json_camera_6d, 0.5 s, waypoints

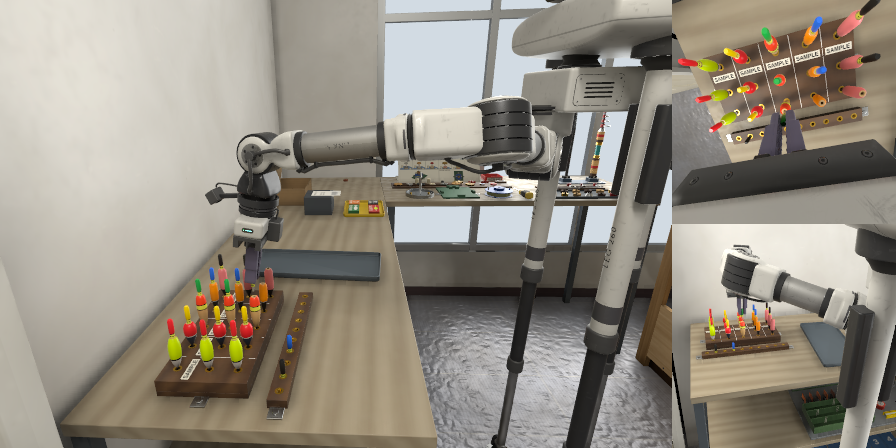R -154 92 705, -15 93 33, 7 -32 95, 8. Base. Camera 457, -2 -95 -32
{"arm": {"position": [-0.154, 0.092, 0.705], "rotation": [-0.987, -0.159, 0.015, 0.065, -0.319, 0.945], "gripper": 0.008}, "base": [0.000, 0.000, 0.000]}

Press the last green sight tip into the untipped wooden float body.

{"arm": {"position": [-0.152, 0.098, 0.707], "rotation": [-0.987, -0.159, 0.015, 0.066, -0.319, 0.946], "gripper": 0.000}, "base": [0.000, 0.000, 0.000]}
